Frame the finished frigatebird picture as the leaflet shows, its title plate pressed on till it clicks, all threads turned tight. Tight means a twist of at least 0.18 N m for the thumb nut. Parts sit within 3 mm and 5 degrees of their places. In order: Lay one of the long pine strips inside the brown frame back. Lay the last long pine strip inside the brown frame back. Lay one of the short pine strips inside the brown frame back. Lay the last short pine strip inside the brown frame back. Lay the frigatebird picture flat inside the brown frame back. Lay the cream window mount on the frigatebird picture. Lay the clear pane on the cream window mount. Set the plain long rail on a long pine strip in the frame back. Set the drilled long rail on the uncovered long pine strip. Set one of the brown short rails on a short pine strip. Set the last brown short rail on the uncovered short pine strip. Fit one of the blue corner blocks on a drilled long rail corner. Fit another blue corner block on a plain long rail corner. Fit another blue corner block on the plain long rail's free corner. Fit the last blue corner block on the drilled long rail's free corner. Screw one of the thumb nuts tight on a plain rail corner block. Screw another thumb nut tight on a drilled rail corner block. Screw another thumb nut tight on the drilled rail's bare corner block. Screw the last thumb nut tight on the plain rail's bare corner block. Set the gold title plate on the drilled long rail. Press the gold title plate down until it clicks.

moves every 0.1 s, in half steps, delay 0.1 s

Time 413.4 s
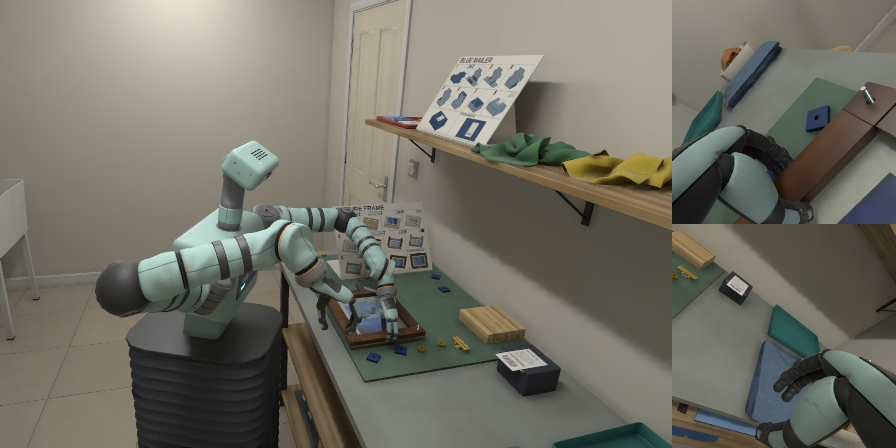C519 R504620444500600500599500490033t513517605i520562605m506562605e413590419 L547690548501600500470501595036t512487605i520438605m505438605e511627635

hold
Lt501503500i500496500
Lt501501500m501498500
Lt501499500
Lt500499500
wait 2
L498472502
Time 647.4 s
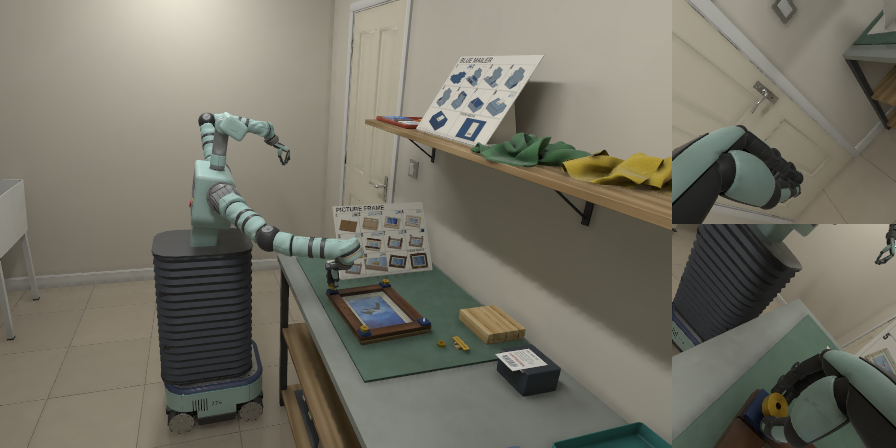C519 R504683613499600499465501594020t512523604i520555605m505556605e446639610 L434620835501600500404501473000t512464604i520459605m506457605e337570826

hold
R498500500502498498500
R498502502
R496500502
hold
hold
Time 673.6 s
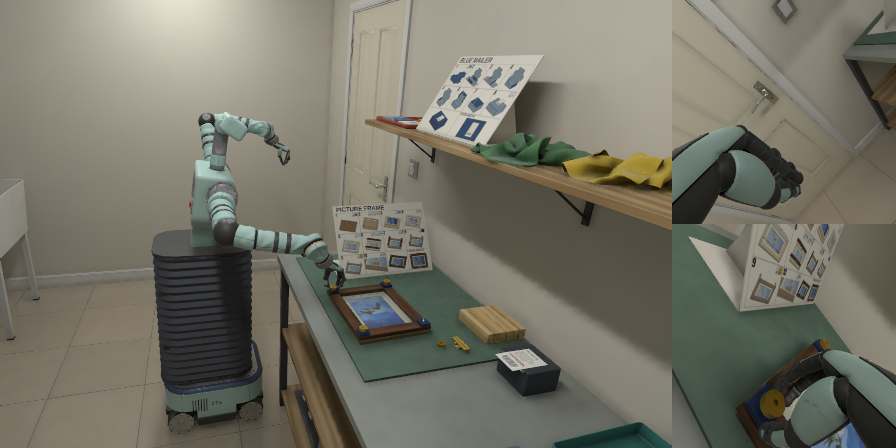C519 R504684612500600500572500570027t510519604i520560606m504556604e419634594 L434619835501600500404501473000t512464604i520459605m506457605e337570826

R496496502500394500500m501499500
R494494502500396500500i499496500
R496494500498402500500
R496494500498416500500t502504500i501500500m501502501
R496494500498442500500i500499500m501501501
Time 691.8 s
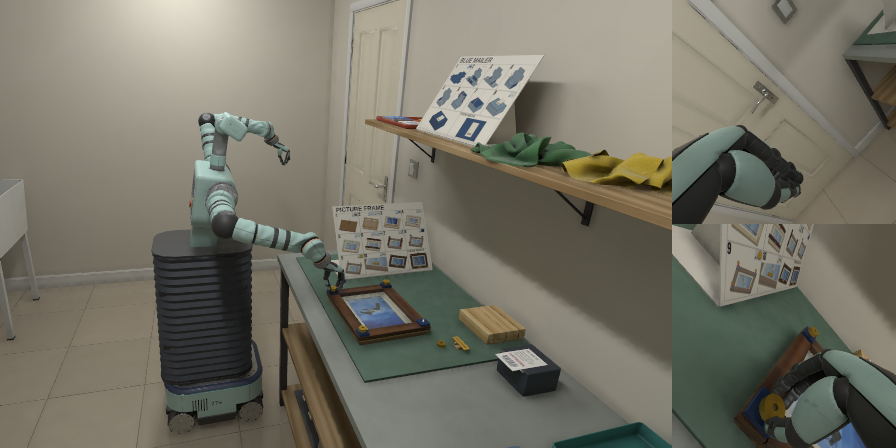C519 R505685612500600500594499533016t510524604i520553606m504552605e414621592 L434620835501600500404501473000t512464604i520459605m506457605e337570826

R496496500498548500500
R496496500500566502500t513523491i498486495m500491496
R496496504500576500500
R498496504500574498500
R500494502500558498500t513521492i496484494m500494498
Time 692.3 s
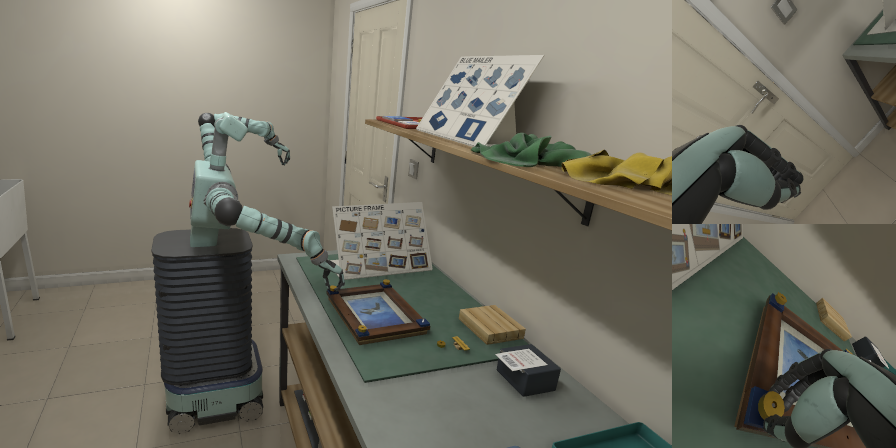C519 R504685612500600500597500477014t510525604i522554606m504549604e418610594 L434619835501600500404501473000t512464604i520459605m506457605e337570826

R500494500500538500500i496485494m500496498
R500494502498520500500t513520492m500498499
R498494502t507514494i497487495m500499499
Rt506513495
Rt505514495i497486495
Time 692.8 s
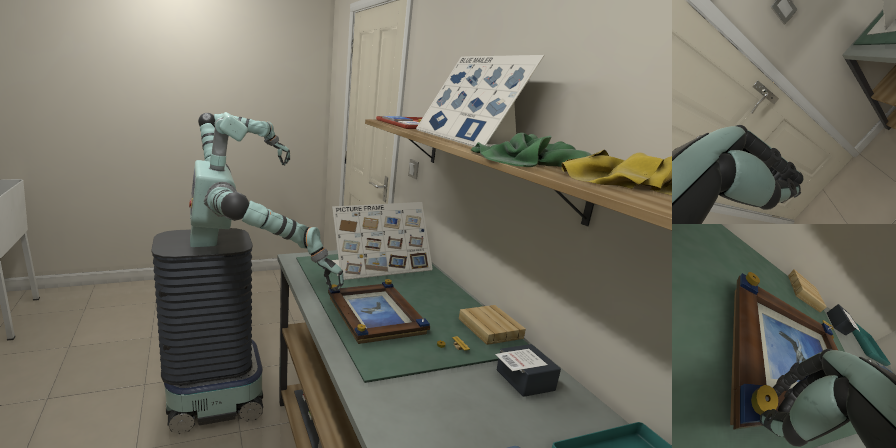C519 R504685612500600500592499460010t516527603i519554605m504545602e421608596 L434620835501600500404501473000t512464604i520459605m506457605e337570826

Rt505517494i498485495m500498500
Rt502515494m500498499
Rt497513495i501495499m500497499
R500492502t496509497i500498500m500499500
R500482502t496501500i501502501m501504502
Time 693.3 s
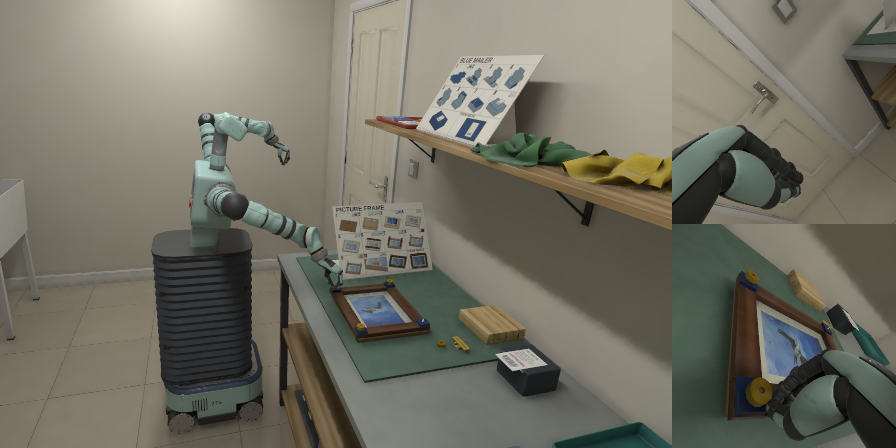C519 R504684612500600500592500460000t517538600i519546603m504542601e421608596 L434620835501600500404501473000t512464604i520459605m506457605e337570826

R498472502t496489503i501508501m501511504
R496468500t497484504i502510502m501513504
R494474500500498500500
R496486500
R498494500500500500500m500502500
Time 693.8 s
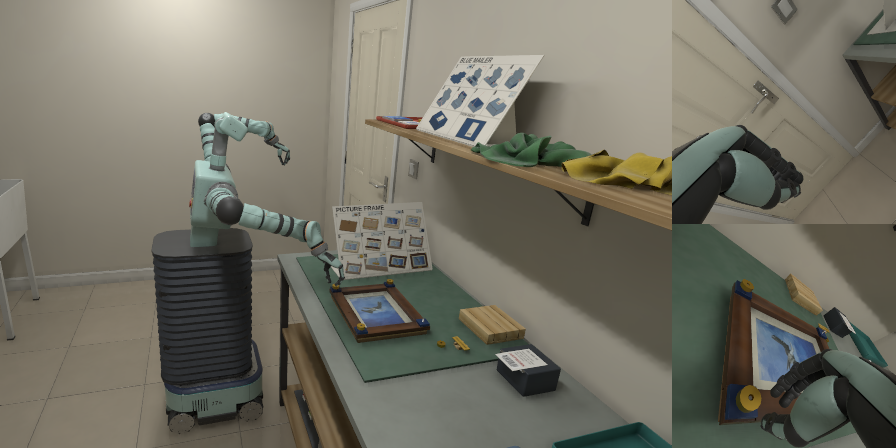C519 R504679612500600500592500461020t513523604i520556606m506555605e417611594 L434619835501600500404501473000t512464604i520459605m506457605e337570826

hold
Rm500501500
R498492500
R496478500
R496472500
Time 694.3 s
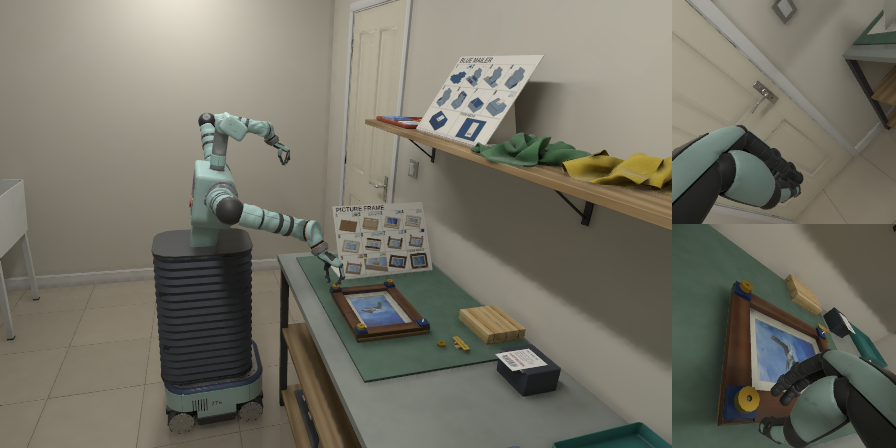C519 R504677612500600500592500460022t513522605i520556606m506557605e416612594 L434620835501600500404501473000t512464604i520459605m506457605e337570826

hold
R498494500
hold
hold
B500499501
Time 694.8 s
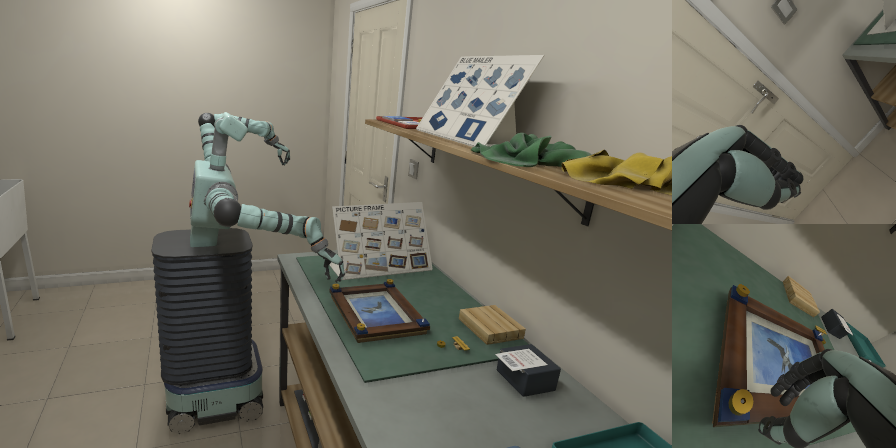C519 R504675612500600500592500460022t513522605i520556606m506557605e416612593 L434620835501600500404501473000t512464604i520459605m506457605e337570826

B499494503
B497487506
B495480509
B494472512
B492465516
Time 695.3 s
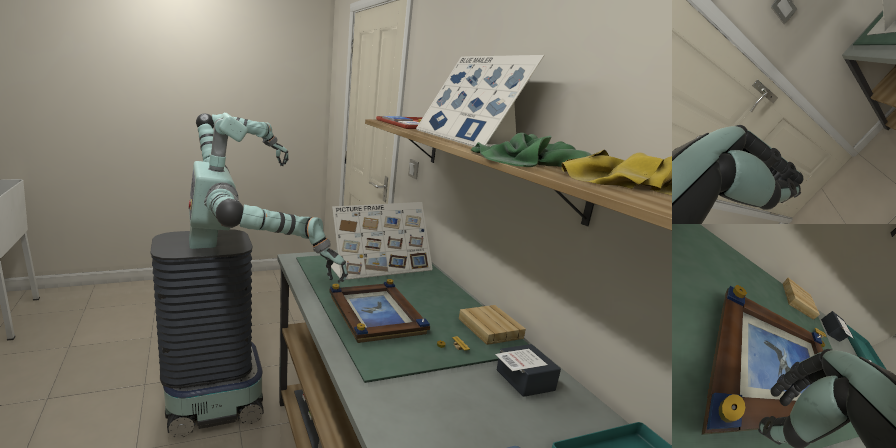C519 R507675608500600500593499463022t513522605i520556606m506557605e420612586 L431620829501600500405501470000t512464604i520459605m506457605e335570816

B491458519
B490452521
B489447524
B488443526
B487439528
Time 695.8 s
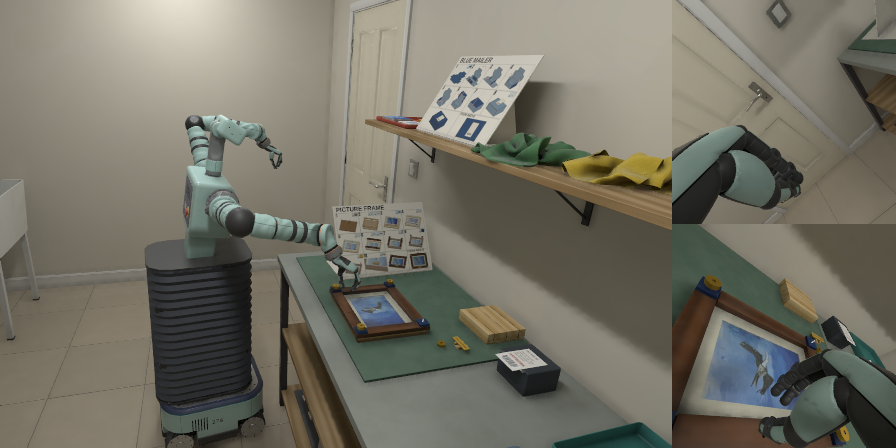C519 R520675593500600500596500471022t513522605i520556606m506557605e434612564 L425620807501600500407501462000t512464604i520459605m506457605e330570787

B486435529
B486433530
B486431531
B486430532
B486431531
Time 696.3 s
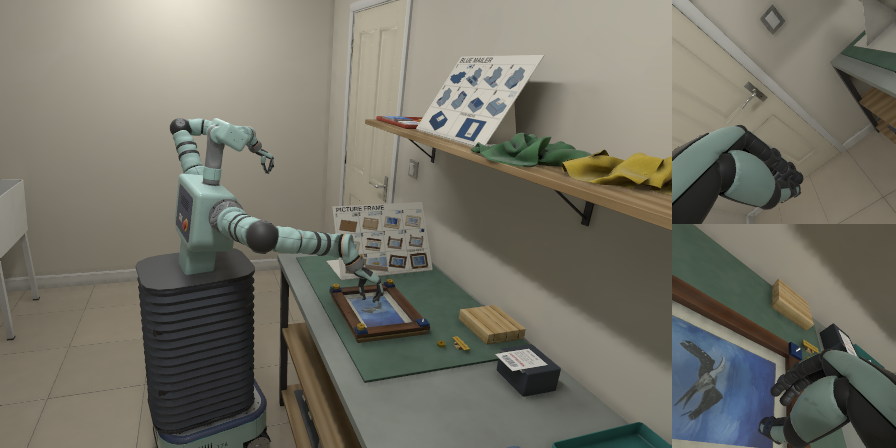C519 R538675574500600500598500482022t513522605i520556606m506557605e457612536 L419620775501600500412501452000t512464604i520459605m506457605e327570745

B486432530
B486434530
B487437529
B488441527
B489445525
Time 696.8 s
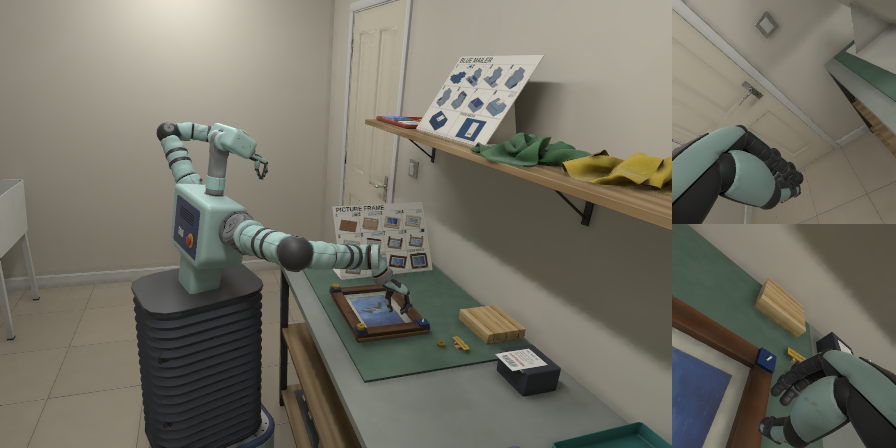C519 R558675559500600500600500493022t513522605i520556606m506557605e481612512 L417619745501600501418501442000t512464604i520459605m506457605e329570705

B489450523
B490456520
B492462517
B493468514
B495476511
